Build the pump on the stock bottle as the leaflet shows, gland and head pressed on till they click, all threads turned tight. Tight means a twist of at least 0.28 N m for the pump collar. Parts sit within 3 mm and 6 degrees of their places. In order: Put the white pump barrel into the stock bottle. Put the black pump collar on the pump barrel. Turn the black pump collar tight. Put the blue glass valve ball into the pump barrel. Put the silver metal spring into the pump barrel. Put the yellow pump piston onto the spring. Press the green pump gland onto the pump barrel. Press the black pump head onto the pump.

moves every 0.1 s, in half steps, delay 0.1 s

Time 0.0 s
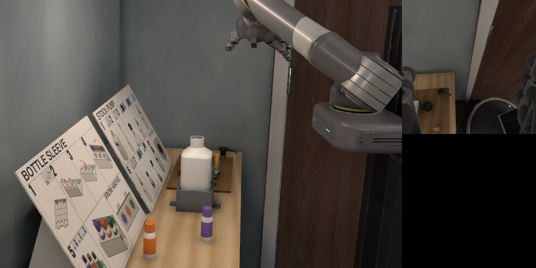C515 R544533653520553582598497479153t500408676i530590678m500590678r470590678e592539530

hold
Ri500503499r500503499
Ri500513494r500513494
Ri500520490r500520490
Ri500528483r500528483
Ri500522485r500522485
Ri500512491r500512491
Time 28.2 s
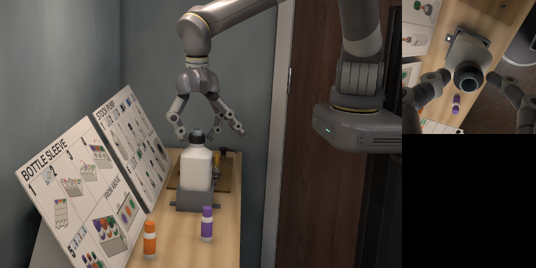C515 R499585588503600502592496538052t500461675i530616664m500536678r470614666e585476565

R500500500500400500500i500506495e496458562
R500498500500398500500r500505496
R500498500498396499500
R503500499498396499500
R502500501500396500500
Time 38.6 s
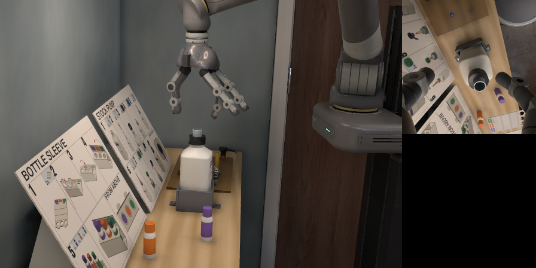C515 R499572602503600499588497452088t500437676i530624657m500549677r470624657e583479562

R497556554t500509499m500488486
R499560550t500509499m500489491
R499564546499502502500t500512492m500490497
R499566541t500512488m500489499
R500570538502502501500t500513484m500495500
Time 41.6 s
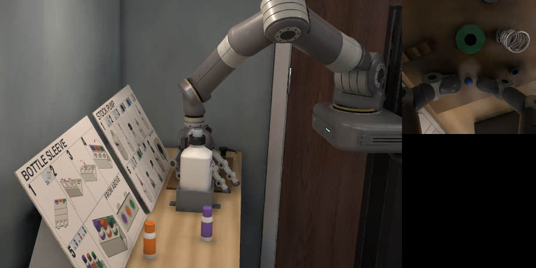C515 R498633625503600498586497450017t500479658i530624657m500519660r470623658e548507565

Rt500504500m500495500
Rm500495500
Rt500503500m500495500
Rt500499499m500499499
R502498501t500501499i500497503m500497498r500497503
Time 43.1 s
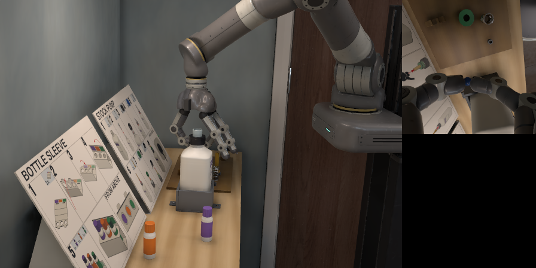C515 R499601618502600499592497460006t500483658i530606671m500512660r470605671e564488565

R502398435499482497500t500503498r500496502
R502404424499482497500
R502416415500484500500
R504434411500486500500
R502468424499490497500
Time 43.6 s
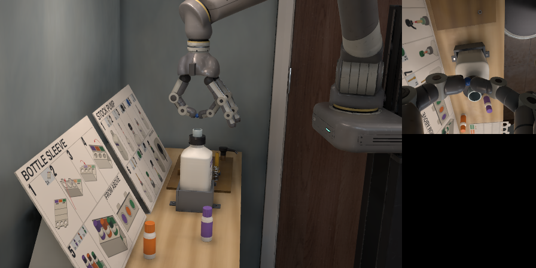C515 R500575598502600499597498475006t500483658i530600673m500512660r470600674e584476565

R501502441499494497500
R500526467
R501536487
R500536500
R499528502
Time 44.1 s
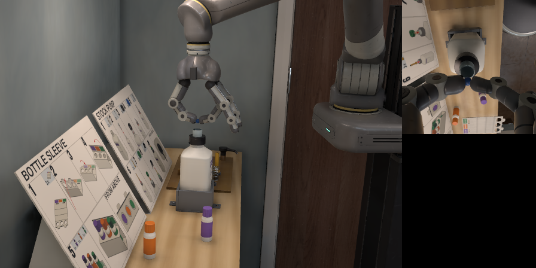C515 R500578587503600499598497479006t500483658i530600673m500512660r470600674e588478561

R500514500
hold
hold
hold
Rt500502500m500497499
R500500500t500501500m500499500
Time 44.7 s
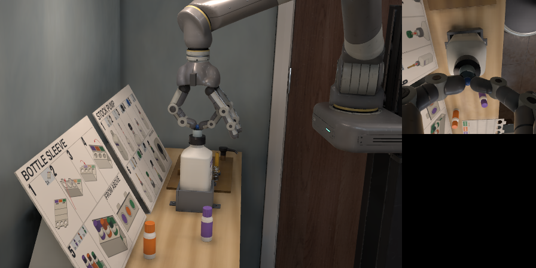C515 R500581588503600499598497479006t500483658i530600673m500512660r470600674e587480560

Rt500498500m500501500
R500498500t500497499m500503499
R500482500500498500500t500496499m500504499
R500460504500492500500t500492500i500507496m500510500r500507496
R506438516499474502500t500494500i500514492m500509500r500515491
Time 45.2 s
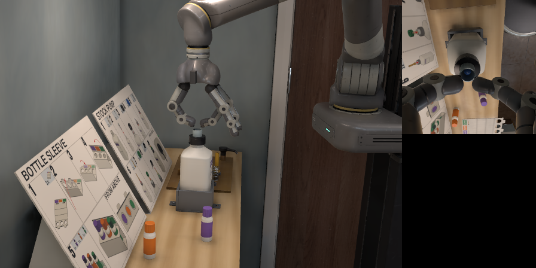C515 R500578587503600499598497480012t500480657i530600673m500515660r470600674e587479560

R511428529497452505500i500519488r500516490
R519440553497432505500i500516489r500515489
R526464572497420505500i500510492r500510492
R526496581498414508500i500505495r500507494e527434618
R527520583500412509500t500500501i500502498r500504496e519446621
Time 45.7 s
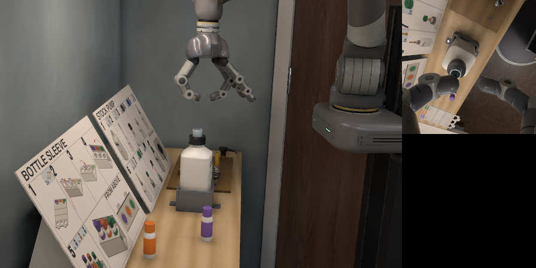C515 R505564601498600497592503538026t500474657i530622660m500523660r470621660e596462580

R529538580502412510500
R525548574504414511500i500503497r500502499
R521554565505420509500i500505496
R518556557505424509500
R515558549507428510500
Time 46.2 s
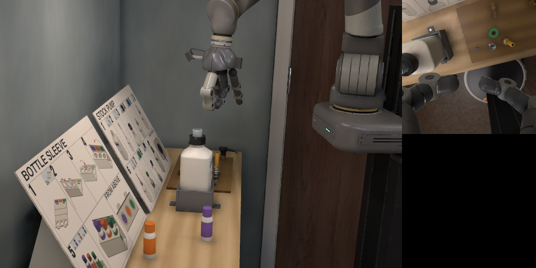C515 R512576621492600495533507594026t500474658i530621661m500523660r470625656e598452608

R513556543507434510500
R511558538505438509500
R508558530505440509500
R507558528507440510500
R507560523507444510500
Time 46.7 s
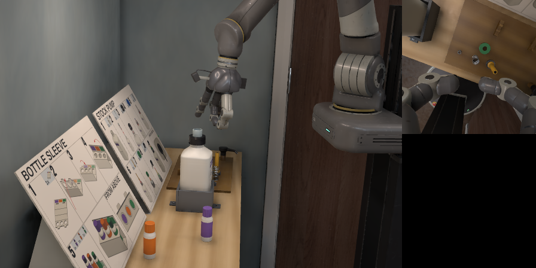C515 R515592631488599493470503595026t500474658i530623659m500523660r470625657e590454611

R504568520507452508500
R502574514506460507500
R498566508502474505500
R498552504501490503500
R500530500
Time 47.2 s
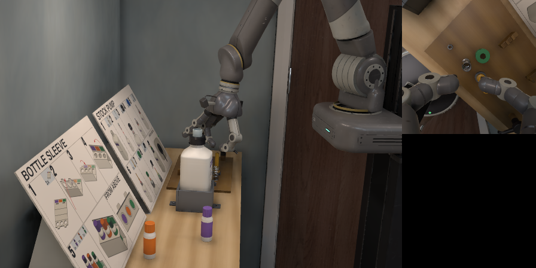C515 R515610635485599493437496577026t500474658i530623659m500523660r470625657e574459613

hold
hold
hold
R498516499
R496534498
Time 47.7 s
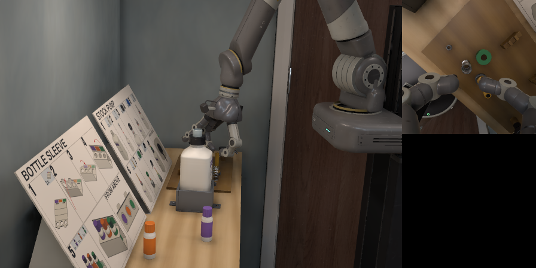C515 R515613635484598493437496578026t500474658i530623659m500523660r470625657e570460614

R496548498
R496554498e448528511
R496544498
R498528499
R500512500
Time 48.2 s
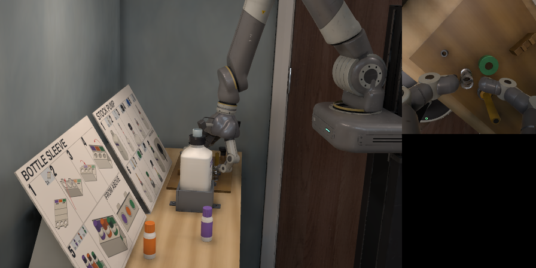C515 R514626635485599493437496577026t500474658i530623659m500523660r470625657e558467616

hold
hold
R500498500
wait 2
R500498500
hold
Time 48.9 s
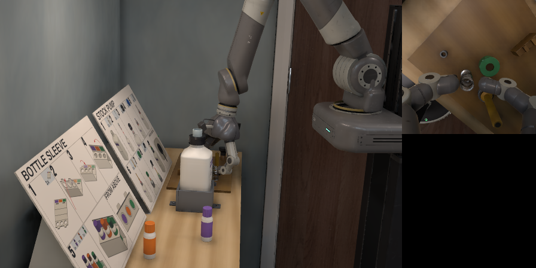C515 R514626635484598493437496578026t500474658i530623659m500523660r470625657e557468617

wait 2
Rt500505500m500495500
hold
Rt500505500m500495500
Rt500504500m500495500
Rt500499500m500499500
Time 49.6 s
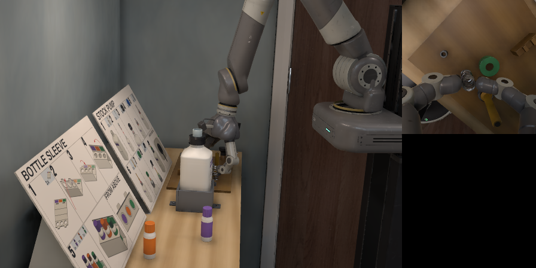C515 R514626635484598493437496578018t500478658i530623659m500519660r470625657e557468617

R499498502t500501498i500500499m500495497r500498502
R500486500t500504497i500496503m500491495r500494505
R500470500t500506496i500493506m500489494r500492507
R501456498i500493505m500491496r500492506
R498446495t500507497i500494504m500490496r500492506
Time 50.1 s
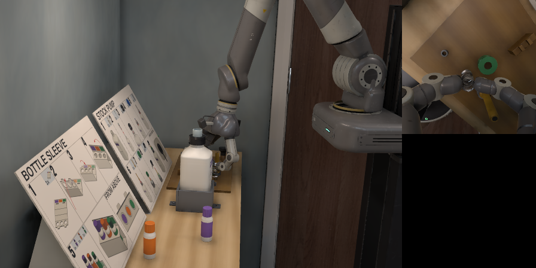C515 R514623635484598493437496578014t500479657i530616665m500516659r470620661e560466616

R494434484500502500500i500495503r500492506
R491422472500504500500i500492505r500492505
R487416457501506498500i500492505r500492505e580468489
R483416446501508498500i500492505r500494504e580470508
R479414440501508498500r500493504
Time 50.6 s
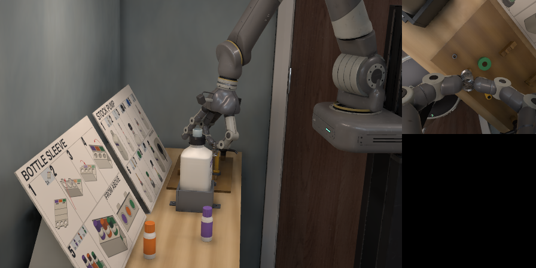C515 R512603629484598493439496579014t500480657i530606671m500516659r470607670e579457611

R477410430501508498500
R474410422500510500500i500498501r500497501
R474414419500510500500r500497501
R473418417501508498500r500497501
R472424412499508497500i500499500r500495502
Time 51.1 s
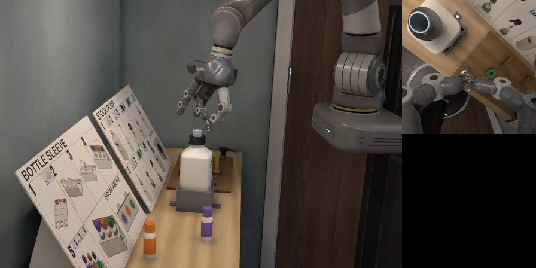C515 R506579610483598495447495585014t500480657i530600674m500516659r470600674e597452615

R473442415498508499500
R477466425
R484494449500502500500i500497501r500498501
R492518474
R497524492i500496501
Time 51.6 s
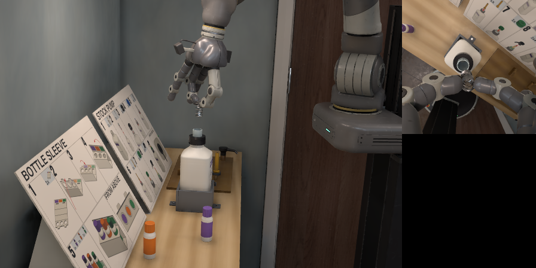C515 R499566590483599496452495588014t500480657i530598675m500516659r470595676e596452610

R500516500
R500508500
R500506500
hold
hold
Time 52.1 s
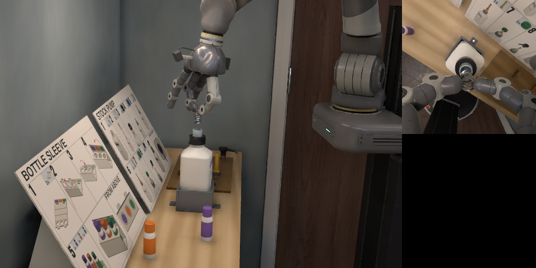C515 R499571589483598496452495588014t500480657i530594676m500516659r470594676e594453608

R500500500
R501506498501500503500
R501512498505500504500
R503514499
R502514501
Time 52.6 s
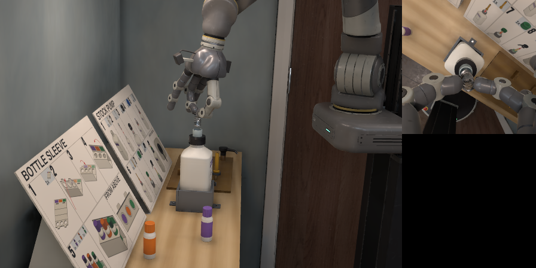C515 R499573588481598498452493588014t500480657i530594676m500516659r470594676e595453607

R500512500
R500512500
hold
hold
hold
